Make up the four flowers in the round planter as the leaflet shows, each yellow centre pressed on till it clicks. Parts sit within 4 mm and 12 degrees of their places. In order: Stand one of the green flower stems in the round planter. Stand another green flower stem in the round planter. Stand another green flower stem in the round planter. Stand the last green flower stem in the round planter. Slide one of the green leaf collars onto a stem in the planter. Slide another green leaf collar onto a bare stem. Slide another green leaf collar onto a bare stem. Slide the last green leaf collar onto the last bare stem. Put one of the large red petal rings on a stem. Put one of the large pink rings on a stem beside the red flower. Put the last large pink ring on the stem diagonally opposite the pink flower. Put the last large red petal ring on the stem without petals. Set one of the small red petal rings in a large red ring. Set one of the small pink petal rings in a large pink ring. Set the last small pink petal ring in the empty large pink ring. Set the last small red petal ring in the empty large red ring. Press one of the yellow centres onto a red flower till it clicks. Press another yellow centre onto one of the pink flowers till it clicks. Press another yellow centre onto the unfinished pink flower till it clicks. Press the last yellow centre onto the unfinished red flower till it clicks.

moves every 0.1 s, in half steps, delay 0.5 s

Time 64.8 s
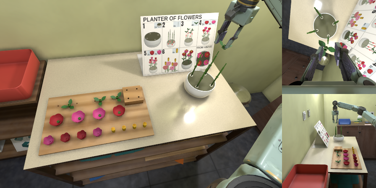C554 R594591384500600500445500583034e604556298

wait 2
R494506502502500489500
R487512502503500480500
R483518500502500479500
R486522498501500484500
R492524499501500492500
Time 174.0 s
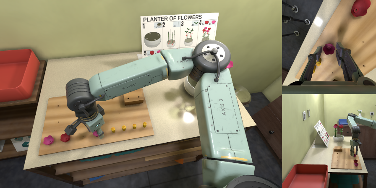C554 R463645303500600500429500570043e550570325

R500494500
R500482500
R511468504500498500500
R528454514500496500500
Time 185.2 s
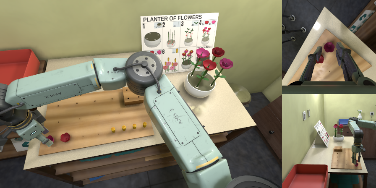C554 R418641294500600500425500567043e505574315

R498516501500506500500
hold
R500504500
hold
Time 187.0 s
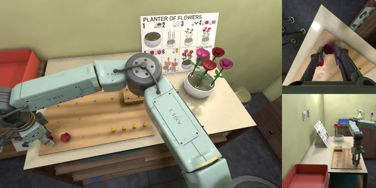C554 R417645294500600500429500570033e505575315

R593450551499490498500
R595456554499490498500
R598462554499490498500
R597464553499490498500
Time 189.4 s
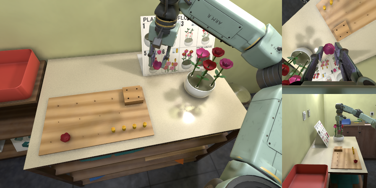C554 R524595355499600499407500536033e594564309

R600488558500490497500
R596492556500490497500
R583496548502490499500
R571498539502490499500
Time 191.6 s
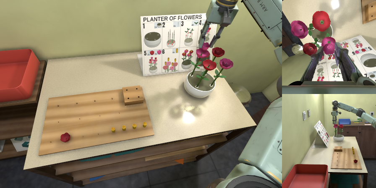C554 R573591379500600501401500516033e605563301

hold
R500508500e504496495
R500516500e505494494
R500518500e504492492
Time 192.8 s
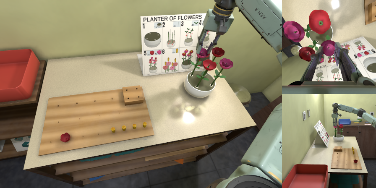C554 R573597378500600501401500516033e607563299

hold
R500492500
R499484498
R483480490498502501500
R463484480498504501500
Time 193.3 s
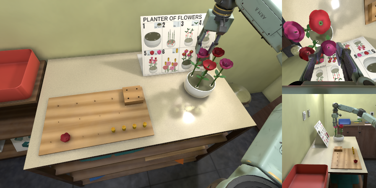C554 R573597378500600501401500516043e607563299

R437488465500506500500
R420492452500510500500
R408496446500510500500
R404500444500510500500
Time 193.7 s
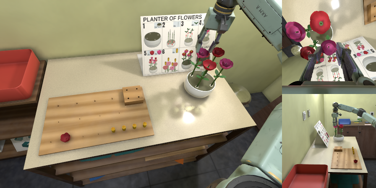C554 R573595378500600500401500517043e607562299

R401504444498510501500
R405506446498510501500
R402512446498510501500
R402516446498510501500
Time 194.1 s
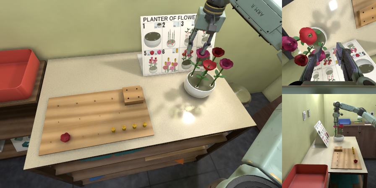C554 R559593370500600500402500522043e606560298

R402520446498510501500e469484515
R405524446498510501500
R405528446498510501500
R406532448498510501500e460520540
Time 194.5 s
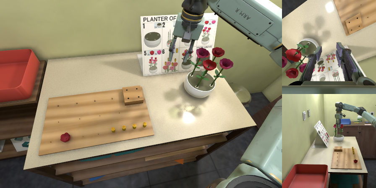C554 R539594358500600501404500529043e604557299

R409534448501510502500e455526543
R408538446501510502500
R409536448500510500500
R408536446498510501500e435524543
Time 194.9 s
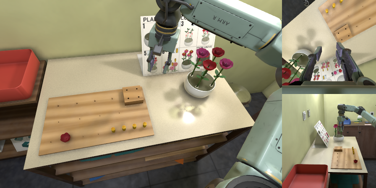C554 R519598346500600500407500536043e597554302

R409538448498510501500e431532544
R410540450500510503500
R409538448501510502500
R408536446501510502500
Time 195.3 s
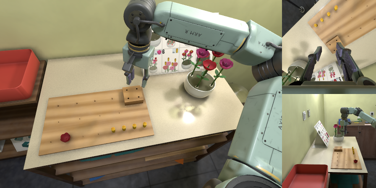C554 R500606335501600500410500543043e587557310

R410536450500510500500e413522524
R410538450498510501500e409540525
R410538450500510503500e410532517
R410538450501510502500
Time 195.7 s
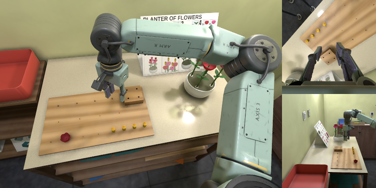C554 R480614324500600500413500549043e572560318

R409540448501510502500
R410540450500510503500
R415542453500510503500
R426544460501510502500
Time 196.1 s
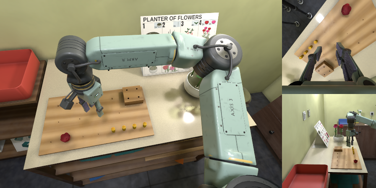C554 R461622313501600500417501556043e553564323

R447544472500510500500
R466540485501510502500
R486532498500508503500
R500522503500506503500
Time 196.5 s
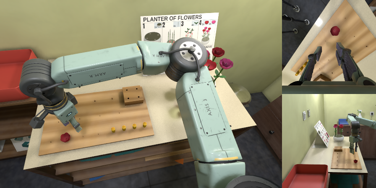C554 R442630302500600500421500562043e533567323

R504512505
hold
hold
hold
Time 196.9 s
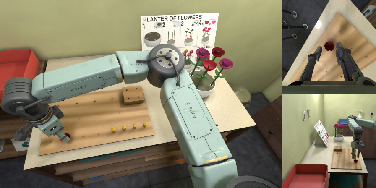C554 R432639297501600500426500567043e519571320

R500508500
R500516500500502500500
R500518500
R500516500500502500500
hold
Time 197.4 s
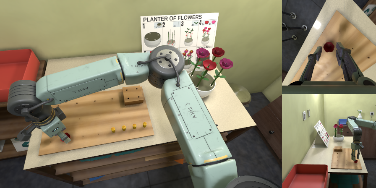C554 R433641297500600500427500569043e520573321

R500504500
hold
hold
R500500500500500500483
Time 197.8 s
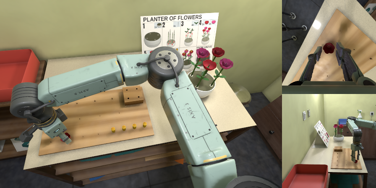C554 R433644297500600500428500569043e520574321

hold
hold
hold
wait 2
R500494500
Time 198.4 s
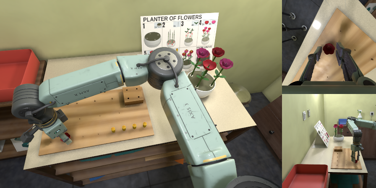C554 R433645297500600500428500570042e520575321

R500484500
R508476504500498500504
R523470511
R546466521500494500500
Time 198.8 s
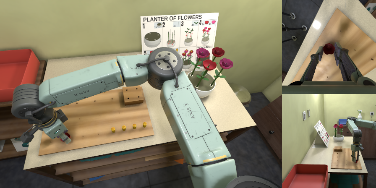C554 R433645297500600500428500570033e520575321

R568460532499492498500
R584454540499490498500
R592452544499488498500
R595454544499488498500
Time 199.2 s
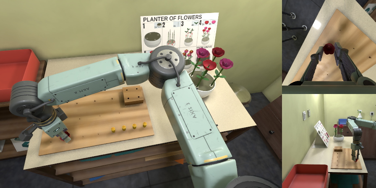C554 R434642298500600500428500569033e520573321

R594456542499488498500
R598456544500488497500
R598456544500490497500
R595456544499490498500
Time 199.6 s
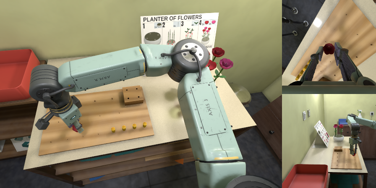C554 R449633305499600500424500565033e535569323

R595456544499488498500
R597456543499488498500
R595456544502490499500
R595456544502490499500
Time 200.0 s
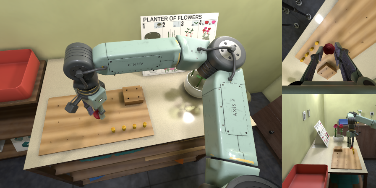C554 R469623314500600500418500558033e556566323

R595456544499488498500
R595456544499488498500
R596456546499490498500
R596458546500490497500e559478451
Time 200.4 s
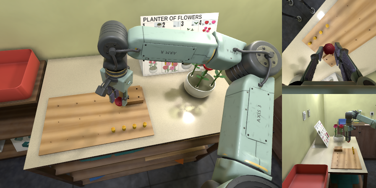C554 R488614323499600500414500551033e576565318

R596462546500488497500e552472449
R599462546502488499500
R599466546500488500500
R599470546499490498500e535482457
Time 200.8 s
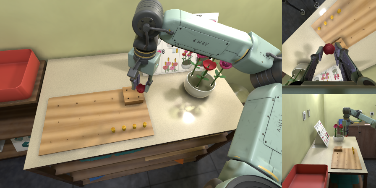C554 R508605333499600500410499544033e592565311

R599474546500490497500e531476457
R599474546502490499500e527488465
R599480546500490500500e522502476
R603484548500488500500e516486471
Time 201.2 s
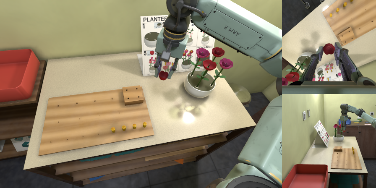C554 R529596342499600500407499536033e604562302

R599486546502488499500e512484476
R592490544502490499500e509494486
R577496537502490499500e506506495
R557504527500490497500
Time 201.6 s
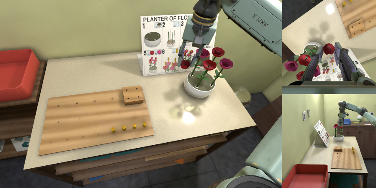C554 R550591352500600500404500529033e610560294

R538506517500492497500
R517506510
hold
R500502500
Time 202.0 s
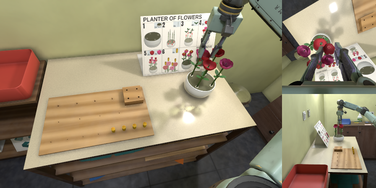C554 R570588362499600499402499521033e613559289

hold
hold
hold
hold
